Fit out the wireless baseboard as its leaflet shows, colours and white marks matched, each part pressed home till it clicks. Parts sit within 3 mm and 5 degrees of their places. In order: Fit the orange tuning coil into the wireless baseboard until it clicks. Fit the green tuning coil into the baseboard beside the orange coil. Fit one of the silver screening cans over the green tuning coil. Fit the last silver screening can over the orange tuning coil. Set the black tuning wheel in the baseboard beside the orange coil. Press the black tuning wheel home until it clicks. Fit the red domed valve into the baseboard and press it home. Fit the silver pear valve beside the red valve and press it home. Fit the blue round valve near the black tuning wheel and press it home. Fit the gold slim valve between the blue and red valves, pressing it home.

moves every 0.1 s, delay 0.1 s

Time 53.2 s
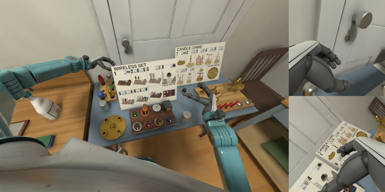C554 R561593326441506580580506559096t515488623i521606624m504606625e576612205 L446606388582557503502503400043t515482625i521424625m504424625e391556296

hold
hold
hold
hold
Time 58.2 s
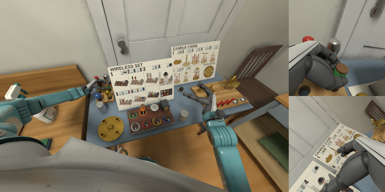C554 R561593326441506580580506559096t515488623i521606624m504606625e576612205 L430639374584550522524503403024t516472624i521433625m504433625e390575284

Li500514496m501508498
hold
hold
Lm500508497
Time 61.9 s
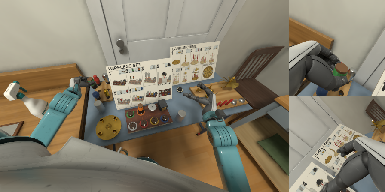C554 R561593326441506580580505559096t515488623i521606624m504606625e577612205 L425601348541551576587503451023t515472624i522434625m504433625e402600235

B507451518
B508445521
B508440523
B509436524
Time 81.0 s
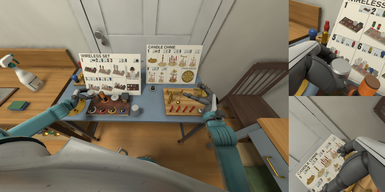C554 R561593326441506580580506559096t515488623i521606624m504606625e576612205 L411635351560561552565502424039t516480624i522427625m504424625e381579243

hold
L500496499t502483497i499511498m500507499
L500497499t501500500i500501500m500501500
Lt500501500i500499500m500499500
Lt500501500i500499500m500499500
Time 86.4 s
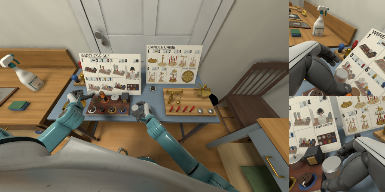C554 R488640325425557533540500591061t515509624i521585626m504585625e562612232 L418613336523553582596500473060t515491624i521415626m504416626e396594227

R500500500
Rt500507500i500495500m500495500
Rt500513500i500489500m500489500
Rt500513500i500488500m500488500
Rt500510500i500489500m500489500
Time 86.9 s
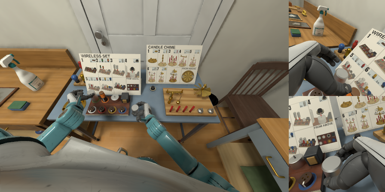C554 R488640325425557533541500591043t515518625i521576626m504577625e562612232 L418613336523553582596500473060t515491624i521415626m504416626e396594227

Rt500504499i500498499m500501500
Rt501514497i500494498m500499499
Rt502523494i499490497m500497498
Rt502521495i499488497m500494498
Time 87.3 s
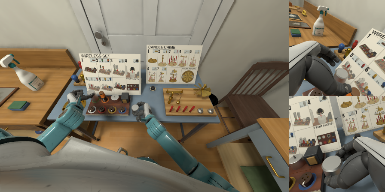C554 R488640325425557533541500591042t515520624i521576625m504577625e562612232 L418613336523553582596500473060t515491624i521415626m504416626e396594227

Rt501521495i499484497m500491498
Rm500490498
hold
hold
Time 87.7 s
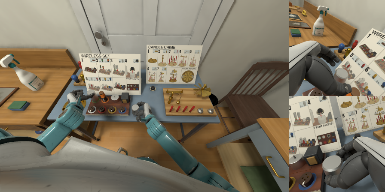C554 R488640325425557533540500591041t515520624i521575625m504576625e562612232 L418613336523553582596500473060t515491624i521415626m504416626e396594227

hold
hold
R500492500
R501483500
R506476499500501500500e509499503
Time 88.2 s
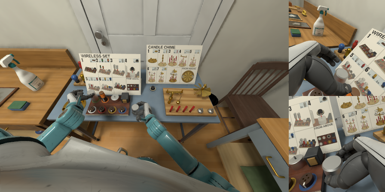C554 R488636325425557533541500591041t515520624i520575625m504576625e562612232 L418613336523553582596500473060t515491624i521415626m504416626e396594227

R514474498500503499500e511499500
R525472496500506499500e514500494
R533470495500509500500e516501489
R538469494500510500500e517501488
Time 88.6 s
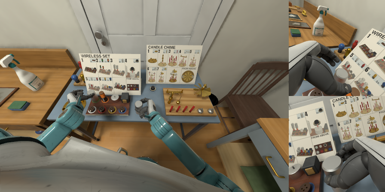C554 R498625324428558539548500588041t515520624i520575625m504576625e568612230 L418613336523553582596500473060t515491624i521415626m504416626e396594227

R540469494500510499500e516500489
R540469493500510499500e515500491
R540469493500510500500e514499493
R538470494500510500500e513499495
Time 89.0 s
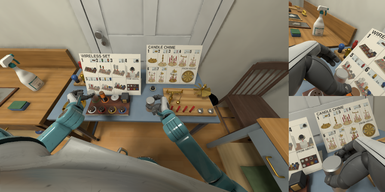C554 R514611321435558549560500580041t515520624i520575625m504576625e575612226 L418613336523553582596500473060t515491624i521415626m504416626e396594227

R536472495500509499500
R529477496500507499500
R521483497500505500500
R511491498500503500500
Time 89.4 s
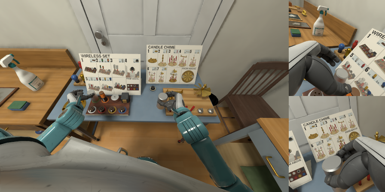C554 R527602320441559555568499573041t515520624i520575625m504576625e579611225 L418613336523553582596500473060t515491624i521415626m504416626e396594227

R504497500
hold
R500500500
hold
B500502500
B500509500
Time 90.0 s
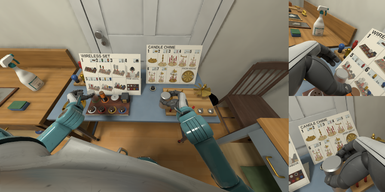C554 R528601320441559556569499573041t515520624i520575625m504576625e578611225 L418613336523553582596500473060t515491624i521415626m504416626e396594227

B500518500
Rt500522495i500485497m501492498 B501528500
B501536500
R499500501 B501544499
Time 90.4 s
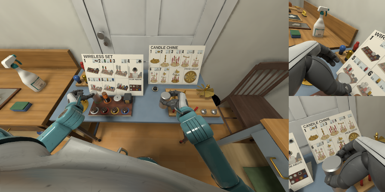C554 R528601320441559556569499573041t515520624i521575625m504576625e576611226 L418613336523553582596500473060t515491624i521415626m504416626e394594228

B501551499
B502557500
B502562500
B502565500
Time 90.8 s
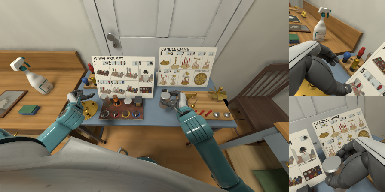C554 R528601320441559556569499573041t514519624i521575625m504576625e575611227 L418613336523553582596500473060t515491624i521415626m504416626e393594228

B501567499
B501568499
B502567499
B502565500
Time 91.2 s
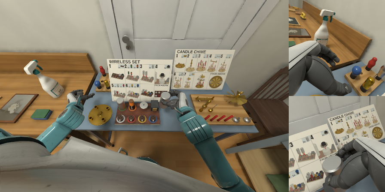C554 R528601320441559556569499573041t514519624i521575625m504576625e575611227 L418613336523553582596500473060t515491624i521415626m504416626e393594228

B501563500
B501559500
Rt503522495 B501553500
B501546499
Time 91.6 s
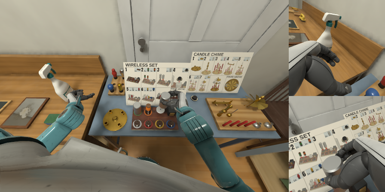C554 R528601320442559556569499573041t514519624i521575625m504576625e577611226 L418613336523553582596500473060t515491624i521415626m504416626e394594228

B501538499
B501530500
B501521500
B501512500
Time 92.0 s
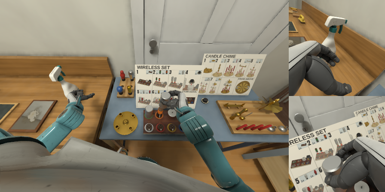C554 R528601320442559556569499573041t515519624i521575625m504576625e578611226 L418613336523553582596500473060t515491624i521415626m504416626e396594227

hold
hold
hold
hold
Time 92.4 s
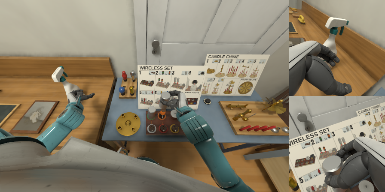C554 R528601320441559556569499573041t515519624i521575625m504576625e579611226 L418613336523553582596500473060t515491624i521415626m504416626e396594227

hold
R503508499
R506516498
R506519498
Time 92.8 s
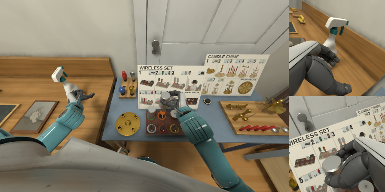C554 R529603320441559556569499573041t515519624i521575625m504576625e580611223 L418613336523553582596500473060t515491624i521415626m504416626e396594227

R505516498500501500500
R503510499
hold
R500500500
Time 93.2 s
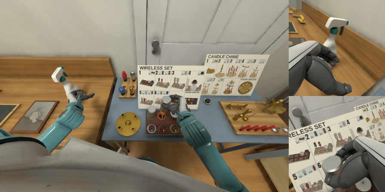C554 R531609319442559556569499572041t515519624i521575625m504576625e581611220 L418613336523553582596500473060t515491624i521415626m504416626e396594227

hold
hold
R500507500
R500515499500500501500
R500522499e503500491
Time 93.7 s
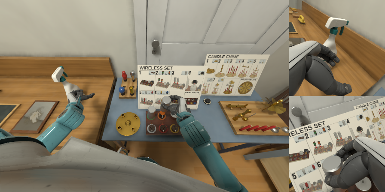C554 R531611319442559556569500572041t515519624i521575625m504576625e581611218 L418613336523553582596500473060t515491624i521415626m504416626e396594227

R500525500
R500527500
R500527499
R500526500
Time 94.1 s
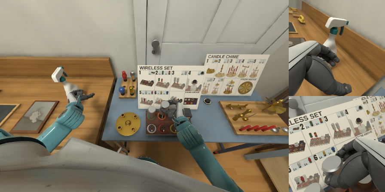C554 R531622319441558556569500572041t515519624i521575625m504576625e581611214 L418613336523553582596500473060t515491624i521415626m504416626e396594227

R500523500
R500516500
R500510500
R500506500
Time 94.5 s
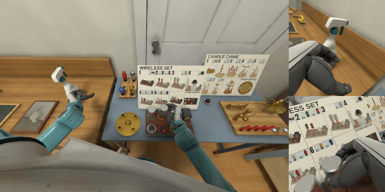C554 R531630319441558556569500572041t515519624i521575625m504576625e579612212 L418613336523553582596500473060t515491624i521415626m504416626e396594227

R500505500
hold
hold
R500504500
R500505500
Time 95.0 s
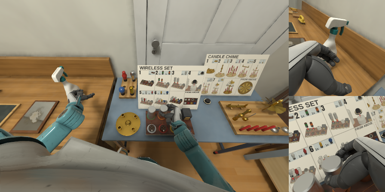C554 R530630319441558557569499572041t516519624i521575625m505576625e579612212 L418613336523553582596500473060t515491624i521415626m504416626e396594227

Re503499502
hold
hold
hold
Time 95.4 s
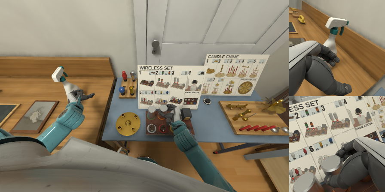C554 R530631319441558557569499572041t516519624i521575625m505576625e579612212 L418613336523553582596500473060t515491624i521415626m504416626e396594227

R501499500
R501494500
R500486500
R500480500
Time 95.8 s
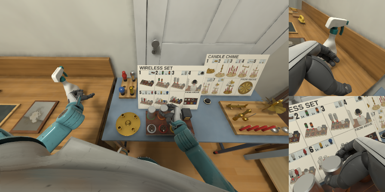C554 R530628319441558556569500572041t516519624i521575625m504576625e580612213 L418613336523553582596500473060t515491624i521415626m504416626e396594227

R500479500
R500481500
R500488500
R500495500
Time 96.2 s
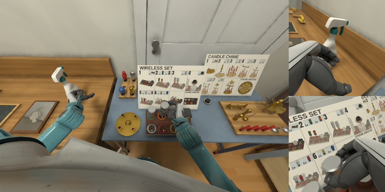C554 R531621319442558556569500572041t516519624i521575625m504576625e580612214 L418613336523553582596500473060t515491624i521415626m504416626e396594227

hold
hold
hold
R500507500501499499500
R500514501
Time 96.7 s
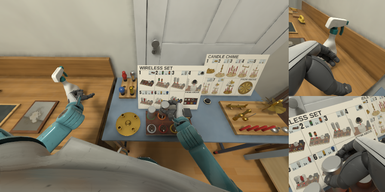C554 R531620319441558556569500572041t516519624i521575625m504576625e580612214 L418613336523553582596500473060t515491624i521415626m504416626e396594227

R500520500501499500500e502499496
R500521500
R501517500
R500510500
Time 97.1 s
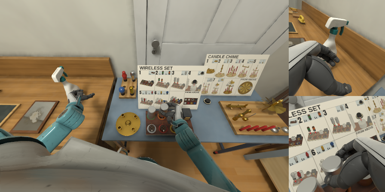C554 R531629319441558556568499573041t516519624i521575625m504576625e580612212 L418613336523553582596500473060t515491624i521415626m504416626e396594227

R500506500
R500506500
hold
hold
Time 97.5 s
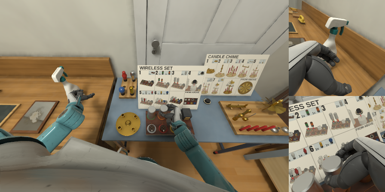C554 R531631319441558556568499573041t516519624i521575625m504576625e580612212 L418613336523553582596500473060t515491624i521415626m504416626e396594227

hold
R500502500t502531491i500481496m500489497
R500506500t502533489i500479495m500488496
R500509500t502534489i499478495m500487496
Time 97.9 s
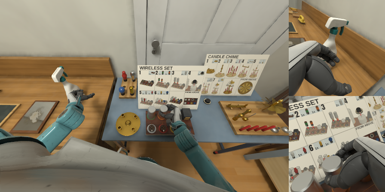C554 R531633319441558556568499573040t515520624i522575625m504576625e580612212 L418613336523553582596500473060t515491624i521415626m504416626e396594227

R500511500
R500511500
R500513499
R500515499
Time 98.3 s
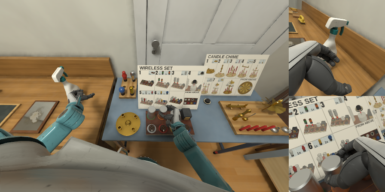C554 R531635320441557557568497573040t518520624i522575626m504575624e579612211 L418613336523552582596500473060t515491624i521415626m504416626e396594227

R500516499
R500515500t501534489i499477494m500488498
R500513500
R499507500
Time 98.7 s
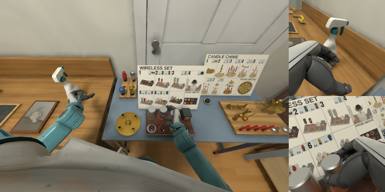C554 R531636320440556557568497573040t520520624i523575626m505575625e579612211 L418613336523552582596500473060t515491624i521415626m504416626e396594227

R499501500e502500504
R499498500
R499497500
R499497500
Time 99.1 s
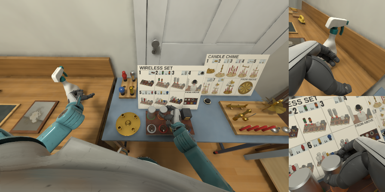C554 R531635319441558556568498573040t518520624i522575626m504576625e579612211 L418613336523553582596500473060t515491624i521415626m504416626e396594227

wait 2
Rt501518496i499488497m500494498
R500499500t501500500i501500500m500499500
Rt500499500i500501500m500501500
R500500500t500499500i500501500m500501500
Rt500499500i500502500m500502500
Rt501498500i500502500m500503500
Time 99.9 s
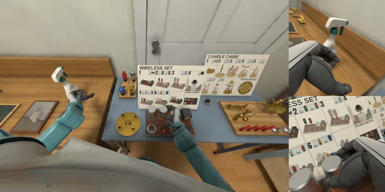C554 R531634319441558556568498573046t517517624i522578626m504578626e579612211 L418613336523553582596500473060t515491624i521415626m504416626e396594227

Rt500491500i500508500m500508500
Rt499491500
Ri500505500m501504500
Rt499498500
Rt499500500
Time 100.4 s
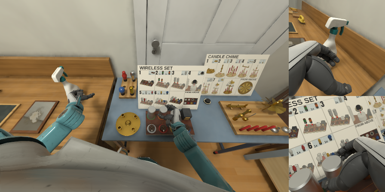C554 R531634319441558556568499573061t516509624i522585626m504585626e579612211 L418613336523553582596500473060t515491624i521415626m504416626e396594227

hold
Ri499500500
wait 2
R507494494
R514487487
R518483483
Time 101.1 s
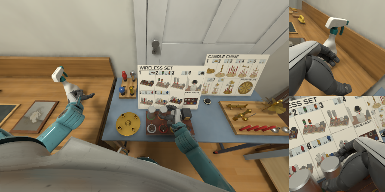C554 R533632316441558556568499573061t515509624i521585626m505585626e582611209 L418613336523553582596500473060t515491624i521415626m504416626e396594227

R517481483
R516477485e522491490
R514473487e521490494
R511473490e517492498
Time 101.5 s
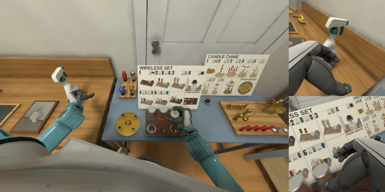C554 R540622310441558556568499573061t515509624i521585626m505585626e591607204 L418613336523553582596500473060t515491624i521415626m504416626e396594227

R507477493e511495500
R503487497e506497501
hold
hold
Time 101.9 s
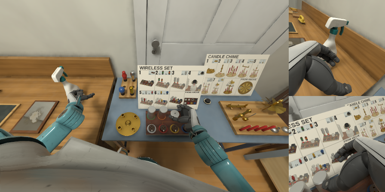C554 R542616308441558556568499573061t515509624i521585626m505585626e594606204 L418613336523553582596500473060t515491624i521415626m504416626e396594227

hold
R500500500i500501500m500499499
Rt500495501i499506501m500488496
Rt500488500i497513500m500470481
Rt500482499i495517498m501465463
Rt500484498i496513497m502473460
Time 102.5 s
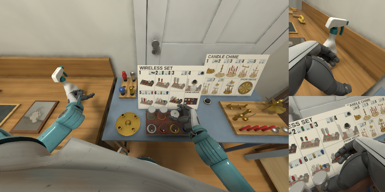C554 R542616308441558556568499573063t515501625i519595626m504562613e594606204 L418613336523553582596500473060t515491624i521415626m504416626e396594227

Rm501488473
Ri499503499
Rm500499494
Rm500500495
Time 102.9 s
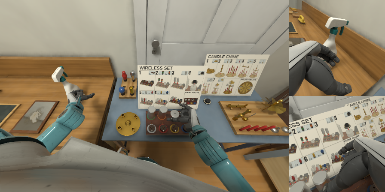C554 R542616308441558556568499573071t515488623i515606623m506543579e594606204 L418613336523553582596500473060t515491624i521415626m504416626e396594227

hold
hold
hold
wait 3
R513503503500502499500t500502501i500492502
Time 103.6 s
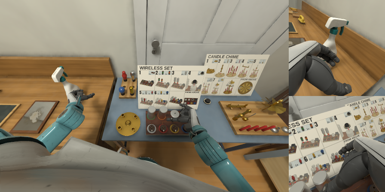C554 R542616308441558556568499573072t515488623i515606623m506543574e594606204 L418613336523553582596500473060t515491624i521415626m504416626e396594227

R527505506499505499500t500508501i500486502
R539508509499507500500t500512501i500483501
R546509510499508500500t500513501i500487500e516490497
R550510511499509499500t500510501i500488500e517489498
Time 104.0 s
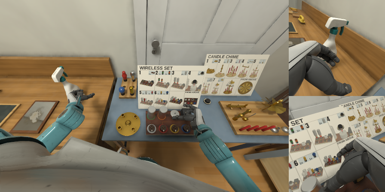C554 R554619311446559560573499568056t515496624i515589625m506543574e599603203 L418613336523553582596500473060t515491624i521415626m504416626e396594227

R551510512499510499500i500489500e515490499
R551510512499510499500t500503498i500495500e513491500
R551510511499510499500t500507499i500496500
R551510511499509499500t500509499
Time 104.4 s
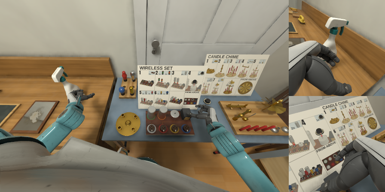C554 R576623316455560566582499557041t515505625i515579625m506543574e605599203 L418613336523553582596500473060t515491624i521415626m504416626e396594227

R551511511498509499500t500511500i500498500
R551511512498510499500t500507500i500491499m500500499
R550510512499510500500t500501500i500499500m501500500e508495509
R550510511499509500500t500501500i500499500
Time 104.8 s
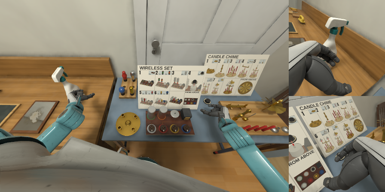C554 R598628321464562570589499546027t515516624i515573625m506543574e608596206 L418613336523553582596500473060t515491624i521415626m504416626e396594227

R551510511499509499500t500501500i500504500m500500501
R549510511499509499500t500502500
R545509511499509499500
R537508509499508500500
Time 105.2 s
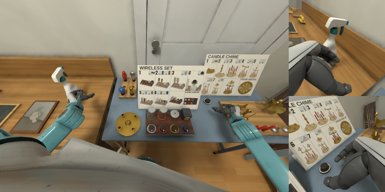C554 R619632326473563573594500535028t515517624i515576625m506543574e610595211 L418613336523553582596500473060t515491624i521415626m504416626e396594227

R528506506499506500500e504497511
R515503503e504497506
hold
R500500500
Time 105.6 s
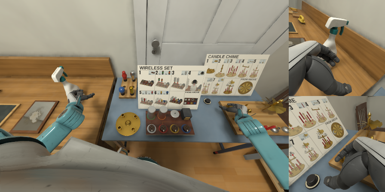C554 R629634329478564574596500528028t516517624i515577625m506543574e611594214 L418612336523553582596500473060t515491624i521415626m504416626e396594227

hold
hold
R496509510
R492519521
R489525528
